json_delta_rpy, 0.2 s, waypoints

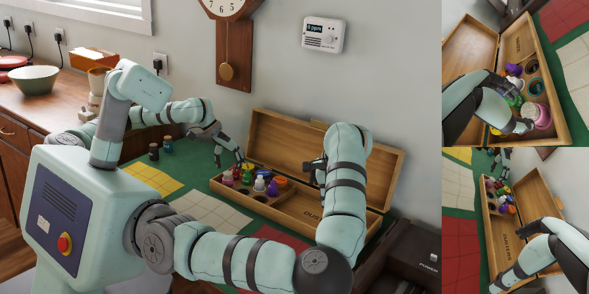R 480 -350 202, 0 0 -100, 70 72 0, 81, tips 13 -10 103, 18 89 104, 3 90 105. L 573 21 91, 1 0 -100, -46 89 0, 43, tips 12 -11 105, 18 -67 105, 3 -67 106. Base. Camera -282 -744 733, 66 61 -45, 68 -73 0

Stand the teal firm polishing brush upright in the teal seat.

{"right": {"position": {"x": 0.1, "y": 0.1, "z": 0.0}}, "left": {"position": {"x": 0.1, "y": 0.0, "z": 1.7}, "thumb": {"thumb_x": 0.1, "thumb_y": 0.4, "thumb_z": 0.0}, "index": {"index_x": 0.0, "index_y": -0.6, "index_z": 0.0}, "middle": {"middle_x": 0.0, "middle_y": -0.1, "middle_z": 0.0}}, "base": {"forward": -0.1, "left": 0.1, "turn_left": 0.0}}
